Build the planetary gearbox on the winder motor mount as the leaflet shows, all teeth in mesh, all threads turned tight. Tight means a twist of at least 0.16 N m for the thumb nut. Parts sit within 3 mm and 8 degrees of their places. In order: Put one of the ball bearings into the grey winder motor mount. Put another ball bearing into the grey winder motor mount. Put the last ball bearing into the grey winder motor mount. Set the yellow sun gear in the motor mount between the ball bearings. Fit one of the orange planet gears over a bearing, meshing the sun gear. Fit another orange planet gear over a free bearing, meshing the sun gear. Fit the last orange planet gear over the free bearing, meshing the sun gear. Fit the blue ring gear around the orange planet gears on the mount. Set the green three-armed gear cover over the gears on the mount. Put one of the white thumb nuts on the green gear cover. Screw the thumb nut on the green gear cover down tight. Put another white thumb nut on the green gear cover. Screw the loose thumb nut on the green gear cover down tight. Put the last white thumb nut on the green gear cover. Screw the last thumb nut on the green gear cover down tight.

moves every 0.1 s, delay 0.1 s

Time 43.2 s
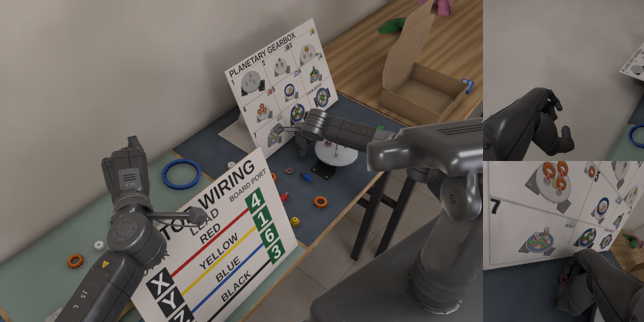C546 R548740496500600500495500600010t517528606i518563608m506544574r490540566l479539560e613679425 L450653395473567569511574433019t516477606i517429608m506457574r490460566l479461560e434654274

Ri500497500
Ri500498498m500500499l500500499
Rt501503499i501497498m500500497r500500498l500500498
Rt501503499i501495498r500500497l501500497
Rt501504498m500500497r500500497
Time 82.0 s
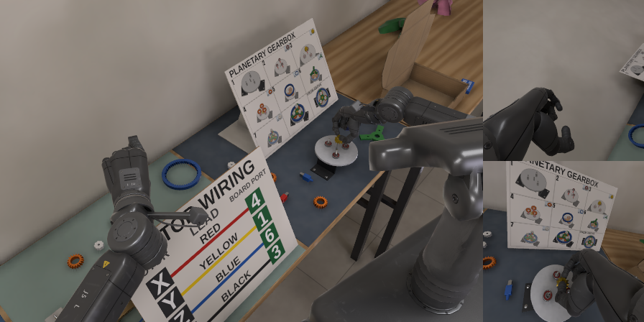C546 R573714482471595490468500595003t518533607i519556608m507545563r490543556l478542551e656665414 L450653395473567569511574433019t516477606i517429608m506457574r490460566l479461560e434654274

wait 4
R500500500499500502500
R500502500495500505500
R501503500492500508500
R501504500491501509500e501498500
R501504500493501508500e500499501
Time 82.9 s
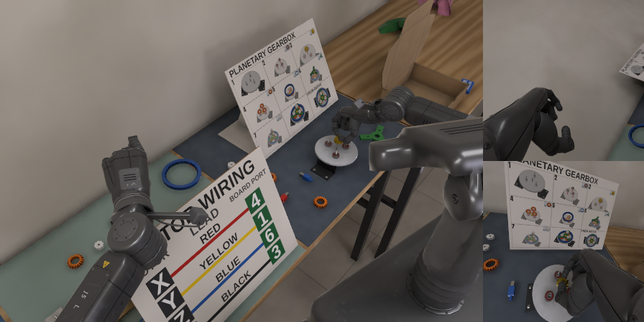C546 R573714482466593485468504595003t518533607i519556608m507545563r490543556l478542551e656665414 L450653395473567569511574433019t516477606i517429608m506457574r490460566l479461560e434654274

R500504500
R500504500t501506496i501494497
R500504499
R500505499
R500505499
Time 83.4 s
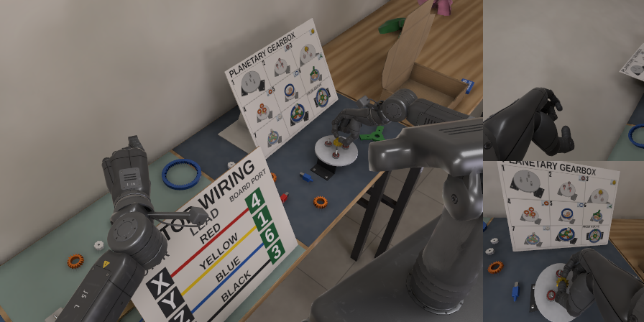C546 R573717482459589479468507595002t518533607i519557608m507545563r490543556l478542551e656665414 L450653395473567569511574433019t516477606i517429608m506457574r490460566l479461560e434654274

R500505499
R500507499
R500499500
hold
hold
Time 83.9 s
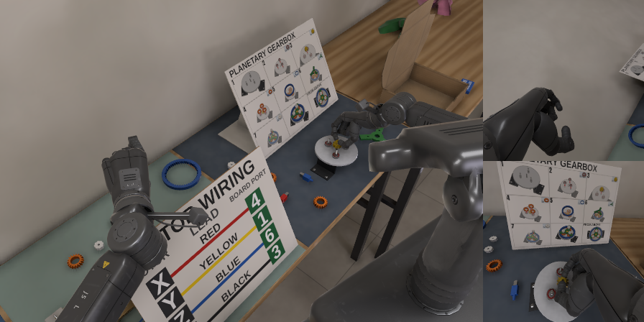C546 R573719482459589479468508595002t519534607i519557609m507545563r490543556l478542551e655666414 L450653395473567569511574433019t516477606i517429608m506457574r490460566l479461560e434654274

R500498498
hold
hold
R500498499
R500496499
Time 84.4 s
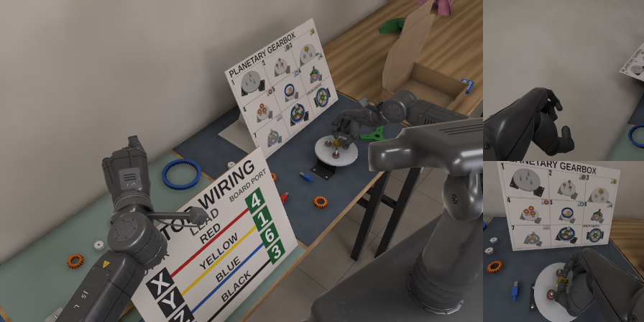C546 R573717482459589479468507595002t519534606i519557609m507545563r490543556l478542551e655666414 L450653395473567569511574433019t516477606i517429608m506457574r490460566l479461560e434654274

R500494499
R500493499
hold
hold
hold
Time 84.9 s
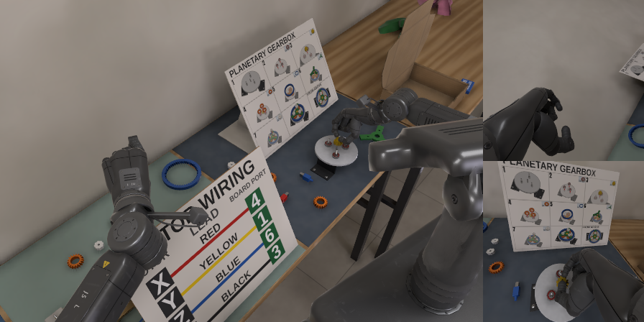C546 R573716482459589479468507595002t519534606i519557609m507545563r490543556l478542551e656665414 L450653395473567569511574433019t516477606i517429608m506457574r490460566l479461560e434654274

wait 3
R500500499501500502500
R501501499503500505500
R502503499503500506500
R501504499502500504500
R500505499
R499505500
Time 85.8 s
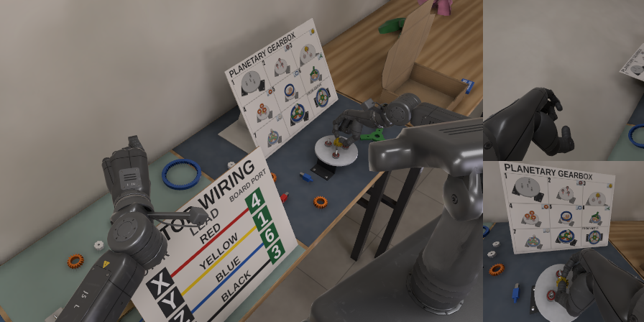C546 R573717482454587482468503595002t519534606i519557609m507545563r490543556l478542551e658665412 L450652395473567569511574433019t516477606i517429608m506457574r490460566l479461560e434654274

R500505500
R500507499
R500507499
R500506499
R500504498
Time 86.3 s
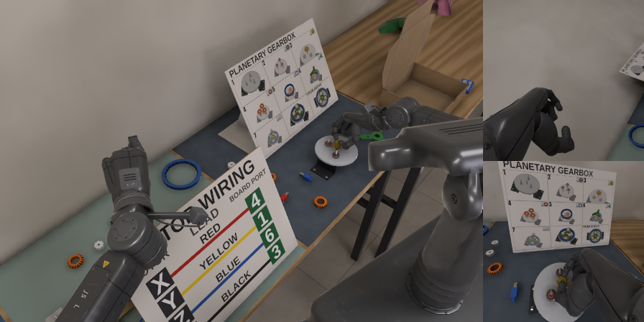C546 R573720483454587482468502595002t518534606i519557608m507545563r490543556l478542551e657666412 L450653395473567569511574433019t516477606i517429608m506457574r490460566l479461560e434654274

R500503498
hold
R500502499
R500501499
hold
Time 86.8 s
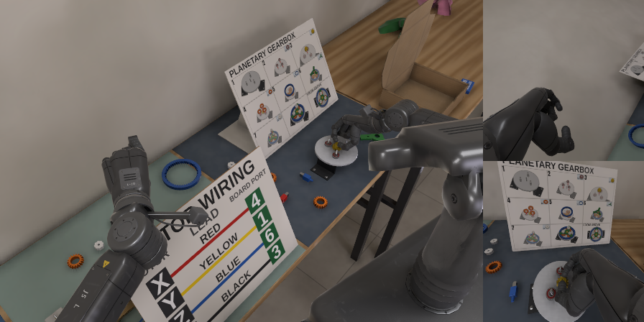C546 R573722483454587482468502595002t518534606i519557609m507545563r490543556l478542551e657667412 L450653395473567569511574433019t516477606i517429608m506457574r490460566l479461560e434654274

hold
Rt500503498i500494497
Rt500501499i500498499
Rt500499500i500501500
Rt500498500
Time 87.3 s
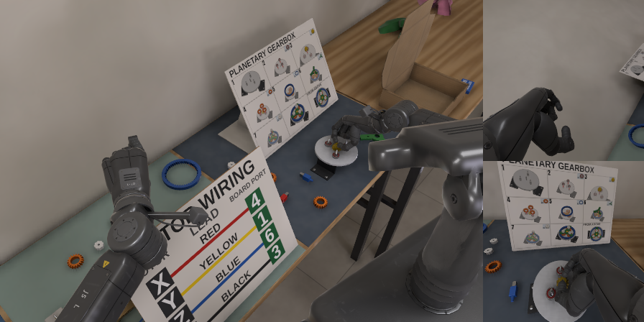C546 R573722483454587482468503595002t518534606i519557609m507545563r490543556l478542551e657667412 L450653395473567569511574433019t516477606i517429608m506457574r490460566l479461560e434654274

Rt500497500i500502500
Rt500497500i500503500
Rt500495500i500507500m500499502r500499502l500499501
Rt499496500i499507499m500499506r500498504l500499504
Rt499498500m500498507r501497505l500499503
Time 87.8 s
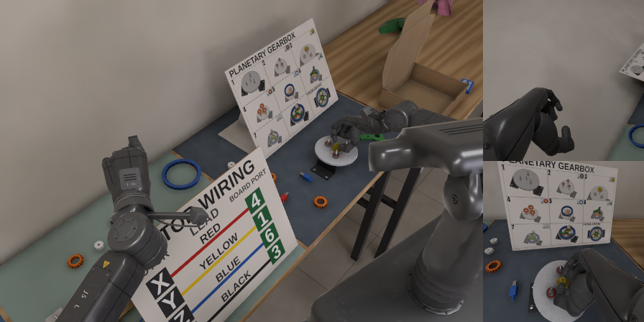C546 R573722482454587482468503595010t518529606i519563609m507545564r490542557l478541551e657667412 L450653395473567569511574433019t516477606i517429608m506457574r490460566l479461560e434654274

R500499499m500499507r500499506l501499505
Ri499500500m499500506
R500497499r500500504l500500503
R500493499t499497500i499503500l500500502
R499484498501500500500t499491501i499509500m500500501r500500502
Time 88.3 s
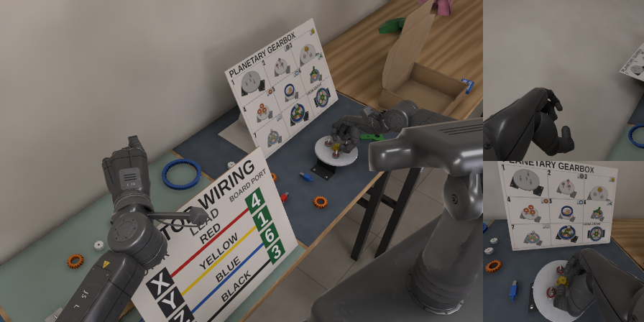C546 R573722482454587482468503595012t517528606i517566608m506544573r490541564l478540557e657667412 L450653395473567569511574433019t516477606i517429608m506457574r490460566l479461560e434654274

R498477495501499498500t498488502i498513501l501500501
R494473488502498495500t499490502r500500501l501500501
R491473479504497492500i499505501
R486478468506496488500l500499501
R483485459507496485500
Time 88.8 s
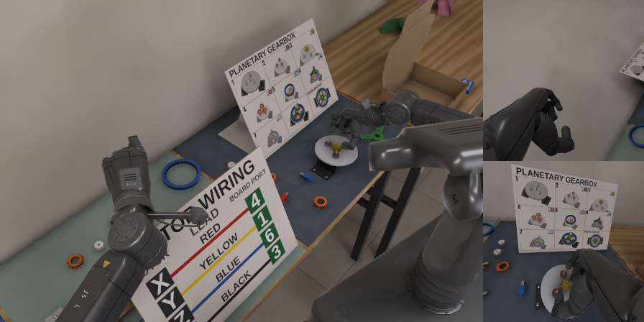C546 R571711477461591485466501594032t516515608i516579609m506543574r490540566l479540559e659663412 L450653395473567569511574433019t516477606i517429608m506457574r490460566l479461560e434654274

R481494455507495484500
R482503454507495484500
R481513455507495485500
R481522456506496487500
R483529458505496489500
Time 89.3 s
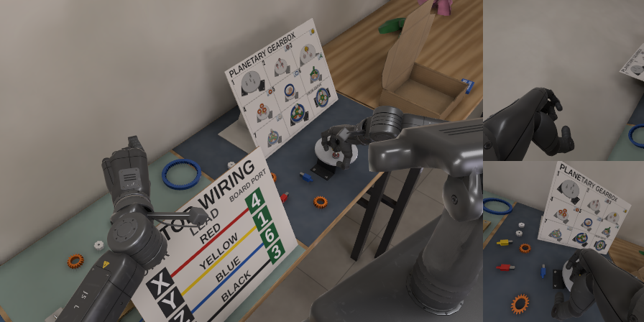C546 R563712456486599494459499591032t516514608i516579609m506543574r490540566l478539559e657664413 L450653395473567569511574433019t516477606i517429608m506457574r490460566l479461560e434654274

R485532462504497490500e482520506
R489530470504498492500
R491526479503498494500
R496519488
R498512495
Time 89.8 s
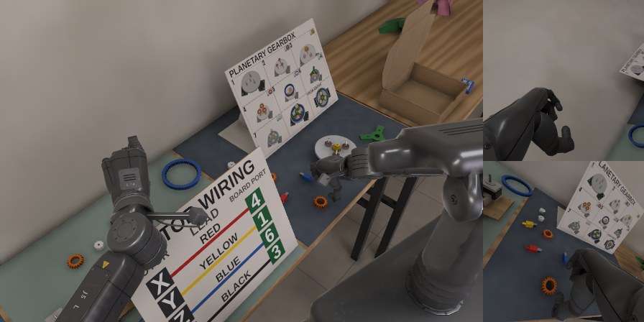C546 R558726442499600501455499589032t516514608i516579609m506543574r490540566l478539559e649673415 L450653395473567569511574433019t516477606i517429608m506457574r490460566l479461560e434654274

R501506499
hold
hold
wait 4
R500504499
R499509499
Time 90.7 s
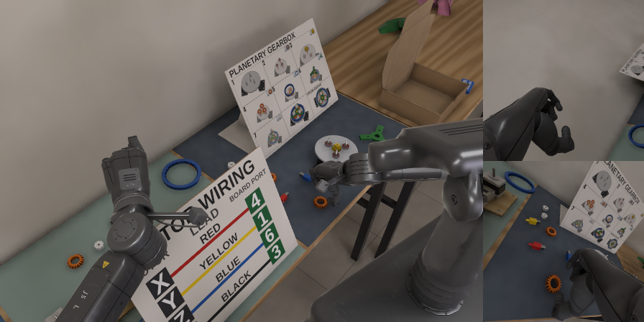C546 R558729441500600500455500589032t516514608i516579609m506543574r490540566l478539559e649675415 L450653395473567569511574433019t516477606i517429608m506457574r490460566l479461560e434654274

R499517499499501500500
R499520499
R500519500
R500514499
R501508500
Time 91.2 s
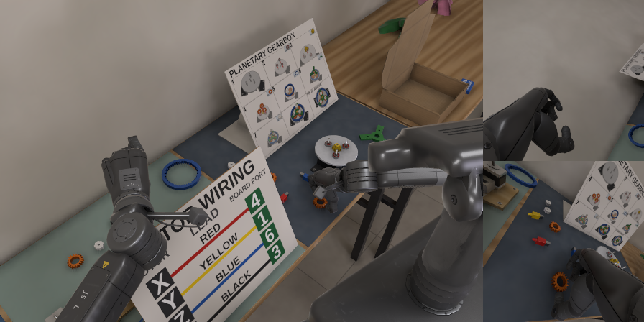C546 R558736441500600499456500590032t516514608i516579609m506543574r490540566l478539559e648678414 L450653395473567569511574433019t516477606i517429608m506457574r490460566l479461560e434654274

R500504499
hold
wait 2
Rt500503498i500497498
Rt501505498i501495498
hold
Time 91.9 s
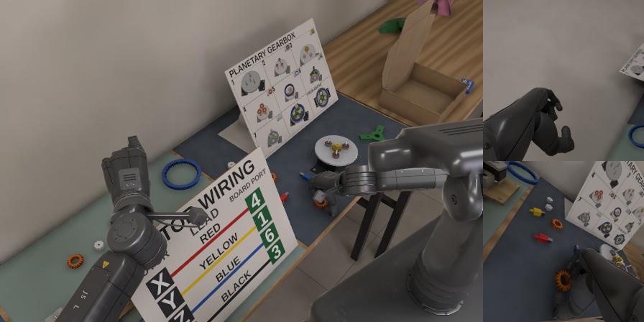C546 R558739441500600500456500590031t516515608i516579609m506543574r490540566l478539559e647679413 L450653395473567569511574433019t516477606i517429608m506457574r490460566l479461560e434654274

Rt501505499i501495500
Rt500504500i500495500
Ri500495500
Rt500502500i500495500
Rt500499500i500499500
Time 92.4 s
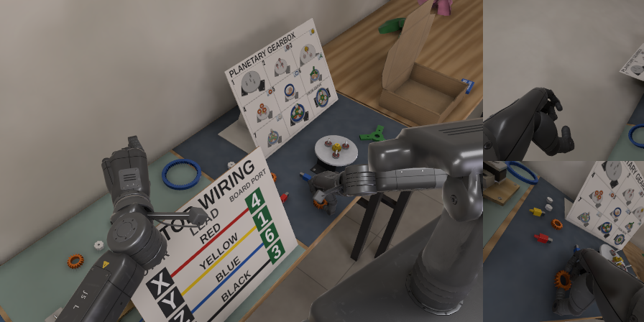C546 R558739441500600500456500590021t516521606i517571607m506543574r490540566l478539559e647679413 L450653395473567569511574433019t516477606i517429608m506457574r490460566l479461560e434654274

Rt500502499i500497499m500500498r500500498l501500499
Rt500505499i501495498m500500497r500500497l501500497
Rm500500497
Rt500507498i501492497m500500497r500500497l501500497
Rm500500497r500500497l501501497
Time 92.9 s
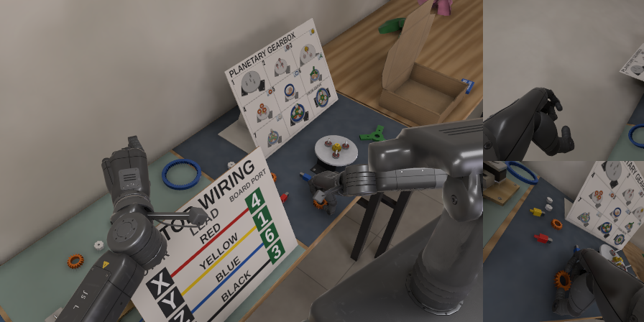C546 R558739441500600500456500590020t517521607i517570608m506544571r490540563l479539557e647679413 L450653395473567569511574433019t516477606i517429608m506457574r490460566l479461560e434654274

Rm500500497
Rt500505498i501494498m500500497r500500497l500500498
Rt500503499i501495499m500500497l500500498
Rm500500497r500501498l500501498
Rm500501498l500501499
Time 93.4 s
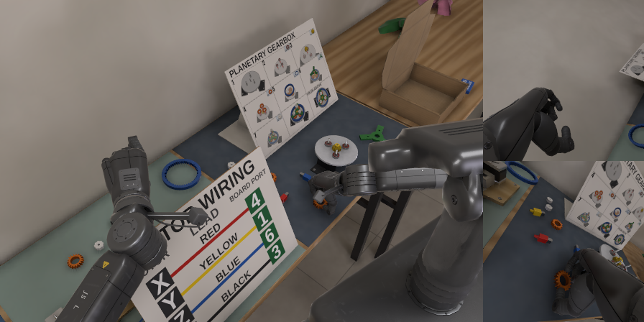C546 R558739441500600500456500590020t517522607i517571608m506544567r490540559l479540553e647679413 L450653395473567569511574433019t516477606i517429608m506457574r490460566l479461560e434654274

R501501500l500501500
hold
Rr499501499
Rt500505499i501494498l500501499
Rt500505498i501493497m500500499
Rt500506498i501492497r500501498
R500500500t500508498i501491497l500500499
R500499500m500500499
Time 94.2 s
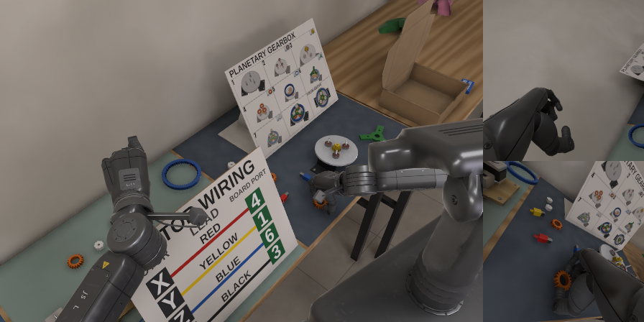C546 R558739441500600500455500590021t517522607i517571608m506545564r490542557l478542552e648679413 L450653395473567569511574433019t516477606i517429608m506457574r490460566l479461560e434654274

R500495500
R500490500t499505498i501493498
R501482502t499503498i501495498
R502474503m500500501r500500501l501500501
R504467509501498499500
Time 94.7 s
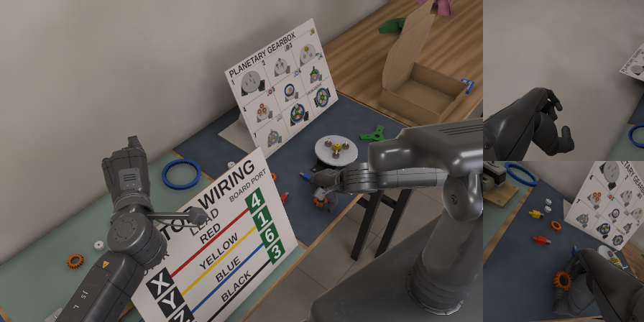C546 R558736441500600499456500590021t517522607i517570608m506545563r490543556l478542551e648678414 L450653395473567569511574433019t516477606i517429608m506457574r490460566l479461560e434654274

R507462516500497499500t499503499m500500502
R510460524500495500500
R514461532500494500500
R516467537500492500500
R518474540500492500500e510477500
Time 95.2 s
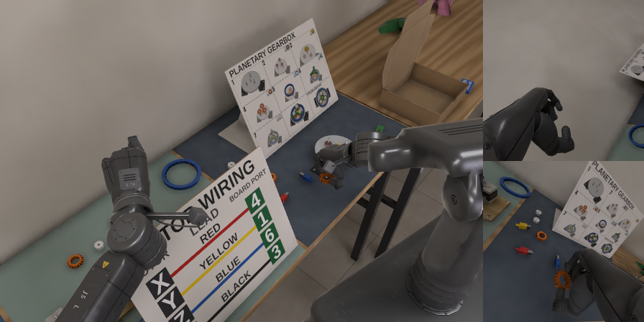C546 R561719450500600500450500587021t517522607i517571608m506545565r490542557l479542552e652669415 L450653395473567569511574433019t516477606i517429608m506457574r490460566l479461560e434654274

R518483542500493500500e509483499
R519491543500494500500t499504499i501494498
R517499540500494500500t499505498m500500499
R514504532501495500500t499506498i501493497m500500498r500500499
R509507521t500507498i501492497l500500499
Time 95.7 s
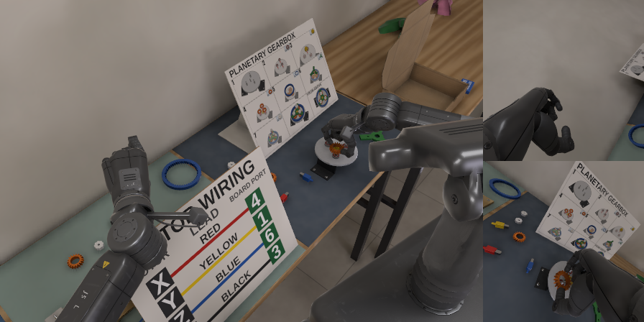C546 R570711470501600500441501580021t517522607i517571608m506545565r490542557l479542552e655662415 L450652395473567569511574433019t516477606i517429608m506457574r490460566l479461560e434654274

R505508511501498500500i501491496r500501499
R502508504i501492497
R500507500t500504498i501494498
R500505499t500503498i501495498
R500503499m500500501r500499501l500500501
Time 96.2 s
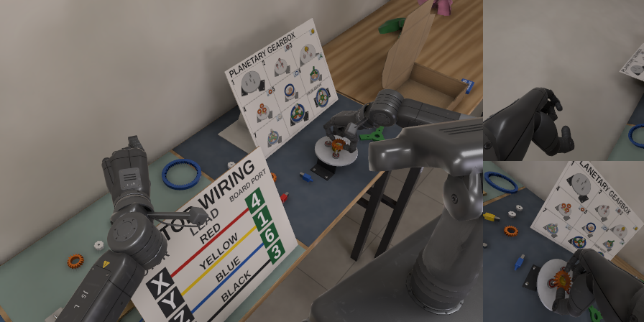C546 R572715476501600500438500578021t517522607i517570608m506545563r490543556l478542551e654663415 L450653395473567569511574433019t516477606i517429608m506457574r490460566l479461560e434654274

hold
Rt499503499m500500502
hold
hold
hold
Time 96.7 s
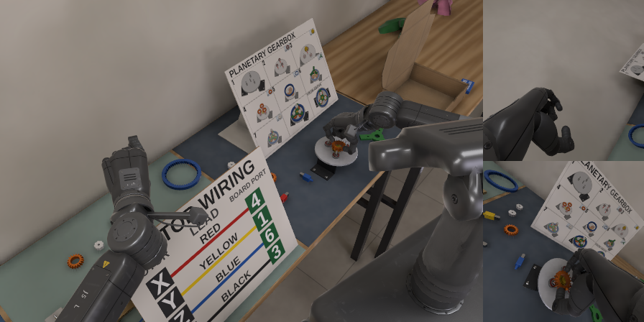C546 R572716476501600501438500578021t517522607i517571608m506545565r490542557l478542552e654663415 L450653395473567569511574433019t516477606i517429608m506457574r490460566l479461560e434654274

hold
hold
R500498499
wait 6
R499500499500499501500
R498502499499497501500
R498505499499496501500
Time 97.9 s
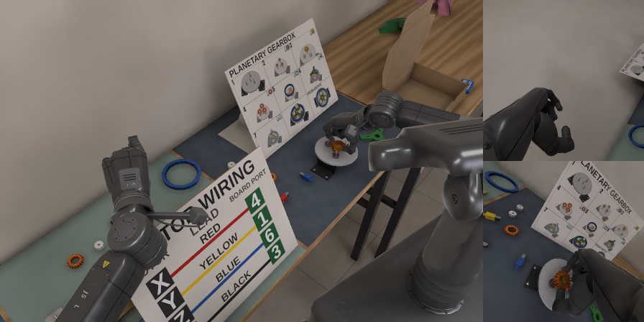C546 R572716476500600501437500578021t517522607i517571608m506545565r490542557l478542552e654663415 L450653395473567569511574433019t516477606i517429608m506457574r490460566l479461560e434654274

R499506499
R500506499
R500505499
R500505499
R500505500
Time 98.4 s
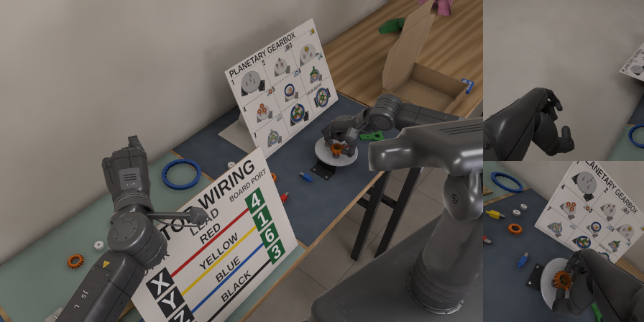C546 R572719476500600500435500576021t517522607i517571608m506545565r490542557l478542552e654664415 L450653395473567569511574433019t516477606i517429608m506457574r490460566l479461560e434654274

R500506500
R500506500
R500505499
R500505499
R500505499
